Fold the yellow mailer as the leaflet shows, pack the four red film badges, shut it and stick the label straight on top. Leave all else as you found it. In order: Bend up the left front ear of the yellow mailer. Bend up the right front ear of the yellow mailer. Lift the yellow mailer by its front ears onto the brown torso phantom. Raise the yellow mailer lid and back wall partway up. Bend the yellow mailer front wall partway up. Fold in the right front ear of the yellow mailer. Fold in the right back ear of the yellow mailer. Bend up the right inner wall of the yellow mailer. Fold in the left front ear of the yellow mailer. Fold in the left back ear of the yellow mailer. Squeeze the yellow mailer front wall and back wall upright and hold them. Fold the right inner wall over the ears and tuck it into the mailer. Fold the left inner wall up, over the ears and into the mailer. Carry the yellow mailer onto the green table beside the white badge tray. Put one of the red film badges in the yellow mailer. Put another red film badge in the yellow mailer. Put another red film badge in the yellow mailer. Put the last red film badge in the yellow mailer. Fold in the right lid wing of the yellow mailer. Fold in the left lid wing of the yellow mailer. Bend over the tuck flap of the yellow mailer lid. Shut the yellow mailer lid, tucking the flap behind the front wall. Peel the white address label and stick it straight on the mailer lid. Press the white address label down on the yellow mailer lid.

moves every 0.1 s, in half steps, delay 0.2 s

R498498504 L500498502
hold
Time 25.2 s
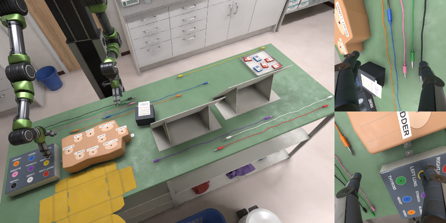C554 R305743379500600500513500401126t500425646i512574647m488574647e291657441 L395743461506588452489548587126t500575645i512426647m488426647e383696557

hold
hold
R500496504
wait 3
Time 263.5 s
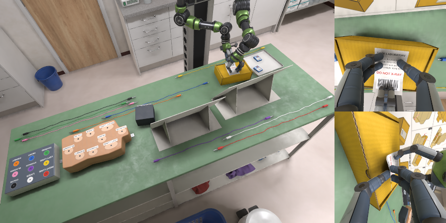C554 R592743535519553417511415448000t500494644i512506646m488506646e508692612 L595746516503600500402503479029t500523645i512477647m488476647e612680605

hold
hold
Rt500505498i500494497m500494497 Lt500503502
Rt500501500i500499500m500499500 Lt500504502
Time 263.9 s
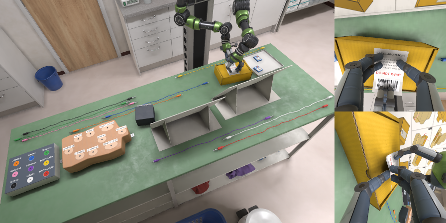C554 R592743535518553417511415448000t500494644i512506646m488506646e508692612 L595746516503600500402503479029t500522644i512477647m488476647e612680605

Rt500498500i500502500m500502500 Li500500499m500502500
Rt500497500i500503500m500503500
Rt500496500i500504500m500504500
Rt500494500i500506500m500506500 Lt500505503
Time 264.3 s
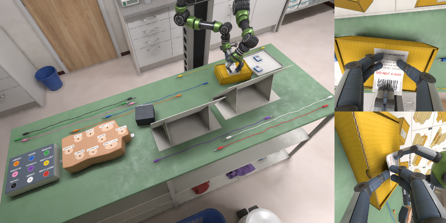C554 R592743535518553417511415448000t500491645i512508646m488508646e508692612 L595746516503600500402503479029t500522644i512477646m488476647e612680605

Rt500493500i500505500m500505500 Li500500501
Rt500494500i500504500m500504500 Lt500506503
Rt500495500 Lm500502500
Lt500507503
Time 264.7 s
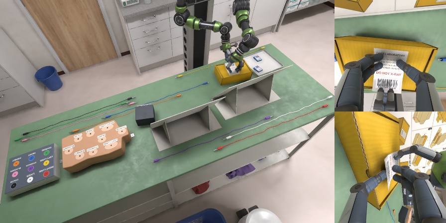C554 R592743535519553417511415448012t500484645i512513646m488513646e508692612 L595746516503600500402503479028t500522645i512477647m488477647e612680605

hold
Lt500508503
Rt500500501m500501501
Lt500509503
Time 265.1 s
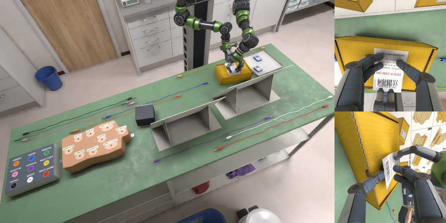C554 R592743535519553417511415448015t500482645i512514646m488514646e508692612 L595746516503600500402502479027t500522645i512477647m488478647e612680605

hold
Rt500501500 Lm500499500
Lt500510503
hold
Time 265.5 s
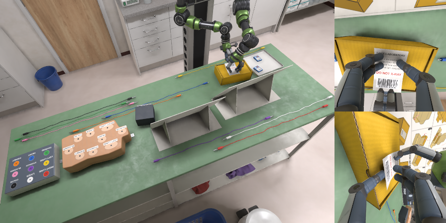C554 R592743535518553417511415448016t500482646i512514646m488515647e508692612 L595746516502600500402502479027t500522645i512477647m488478647e612680605

R500502496t500501500 Lm500499500
R500502494t500501500 Lt500510503
Rt500501500 Lt500511503
hold
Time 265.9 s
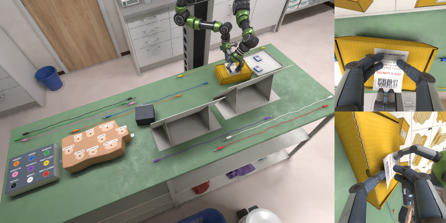C554 R592743535519553417511415448014t500483646i512514646m488515647e508692612 L595746516502600500402502479028t500523645i512477647m488477647e612680605

hold
R500500496510500502500
R502498496520500505500 Lt500511503
R502496494526500505500
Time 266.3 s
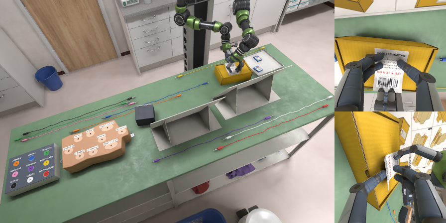C554 R592743535518554418512416447014t500484646i512514646m488515647e508692612 L596746516502600500402502479029t500523645i512477647m488477647e612680605

R502496496528500507500
R500498498528500505500 Lt500512504
R500500502526500505500
R498502508520500503500t500501499
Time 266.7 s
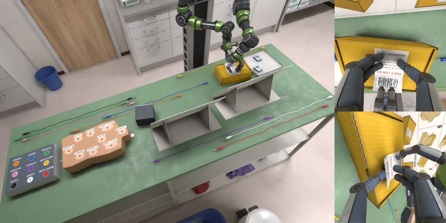C554 R592743535516566427514425435014t500484646i512514646m488515647e513692609 L596746516502600500402502479029t500523645i512477647m488477647e612680605

R495502518t500501499
R493498530506500502500
R489494542 Lt500513503
R491494540
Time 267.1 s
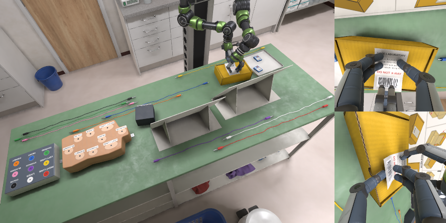C554 R592744536515573433515431429014t500484646i512514646m488515647e514692608 L596745516502600500402502479029t500523646i512477647m488477647e612680605

hold
hold
R500498504
hold
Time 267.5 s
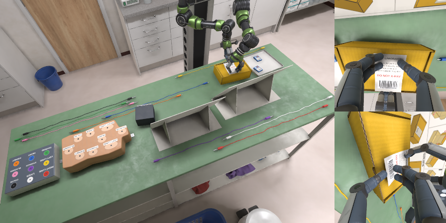C554 R591743541515573433516432429013t500485645i512514646m488515647e512692610 L596745516502600499402502479031t500525646i512477647m488477647e612680605

Rt500499500
Lt500509503
R498498502t500495500i500505500m500504499 L500520506502498496500t500509502
R491490524500494500500t500487500i500513500m500512499 L502506508502494500500
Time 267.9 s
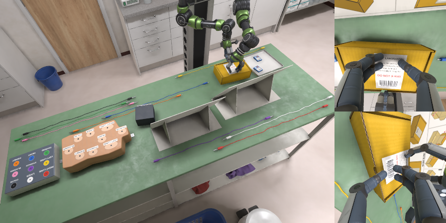C554 R591743541515573433516432429014t500484645i512514646m488515647e512692610 L596745516502600499402502479031t500526646i512477647m488477647e612680605

R477482547500490500500t500480501i500521501m500520500 L502490514500490504500
R456472557498490500500t500482500i500519500m500519500 L495486540496492502500t500508502
R434466554496494498500 L486486566490494498500t500504501
R397460541494496496500m500506500 L482498573490498494500t500495499
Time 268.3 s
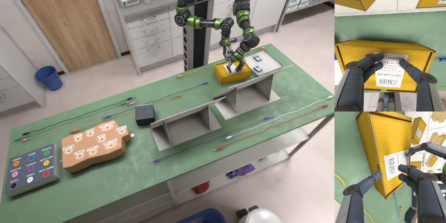C554 R588741546517573434519432429049t500466646i512532647m488532647e506693613 L596745517500600499403500475038t500533648i512477647m488477647e613682609

R363458528492498496500t500498500 L484510560492500492500t500492498
R322456507488500498500i500501500 L489518534496500492500t500492498
R308456492488502498500 L494518514500500492500
R352468490490504500500 L500504504500500498500
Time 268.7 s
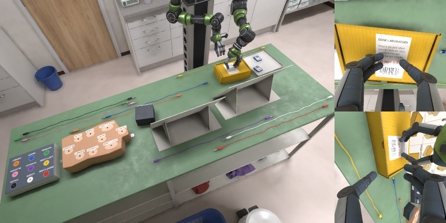C554 R567734551520570432518429432059t500461645i512538646m488538647e488689626 L593745527504600494403502474032t500526646i512477647m488477647e611687621

L502492508498500504500
R474492499 L499488528494500504500
R496498500 L493488544490500502500
L488498554490500498500
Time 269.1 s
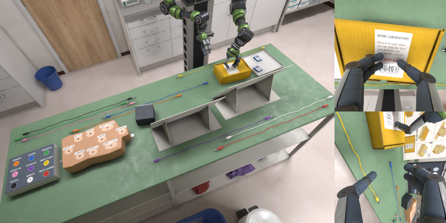C554 R549729549519567429517426435059t500461645i512538646m488538647e482683641 L593745529503600493403501474030t500524646i512477647m488477647e612688624

L487508550490500494500
L489516534494500492500
L495518518
L498502508500500498500
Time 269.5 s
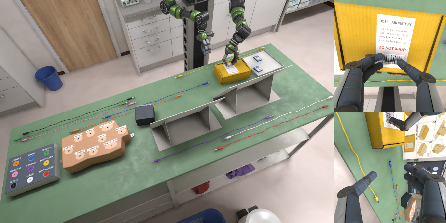C554 R549729550519567428517426435059t500461645i512538646m488538647e482683641 L591745536506599487403502474030t500524646i512477647m488477647e611691634

L504482506500500504500
L512458506
L522432507496500506500
L544414517494500502500
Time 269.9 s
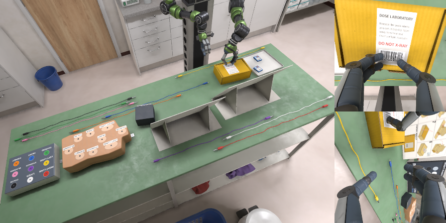C554 R549730549519567428517426435059t500461645i512538646m488538647e482683641 L591744537505599487403502474030t500524646i512477647m488477647e611691635

L571404528490500500500
L603396539486500496500
L619394545484500494500
L595422537
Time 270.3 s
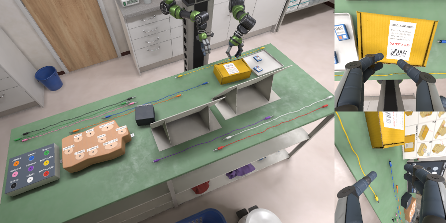C554 R549729549519567428517426435059t500461645i512538646m488538647e482683641 L601729540504598482403499474030t500524646i512477647m488477647e613692640

L555456522
hold
hold
hold
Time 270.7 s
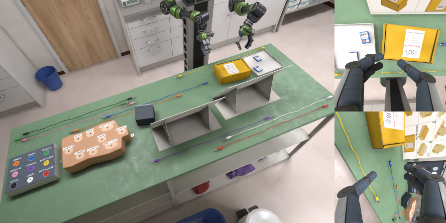C554 R549729550519567428517426435059t500461645i512538646m488538647e482683641 L613719545506597477403500474030t500524646i512477647m488477647e614692643

hold
hold
hold
R500498506 L500500502
hold
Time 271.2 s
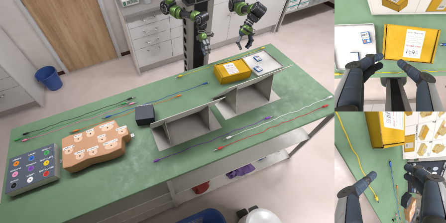C554 R549729549519567428517426435059t500461645i512538646m488538647e482683641 L613719545506597477403500474030t500524646i512477647m488477647e614692643

hold
L500500502
hold
hold
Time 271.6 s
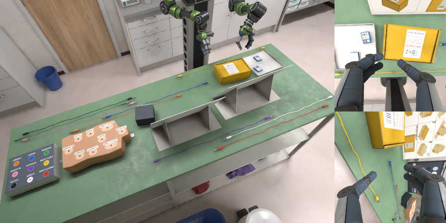C554 R549729550519567428517426435059t500461645i512538646m488538647e482683641 L613719545506597477403500474030t500524646i512477647m488477647e614692643

hold
hold
hold
hold
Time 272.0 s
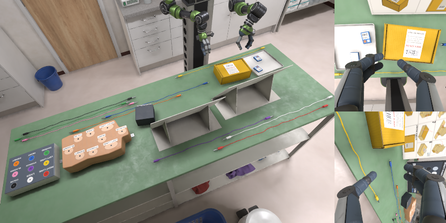C554 R549729550519567428517426435059t500461645i512538646m488538647e482683641 L614719545506597477403500474030t500524646i512477647m488477647e614692643

hold
hold
hold
hold
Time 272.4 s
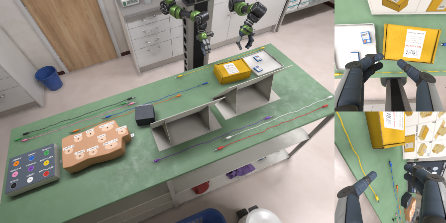C554 R549729550519567428517426435059t500461645i512538646m488538647e482683641 L614719545506597477403500474030t500524646i512477647m488477647e614692643

done
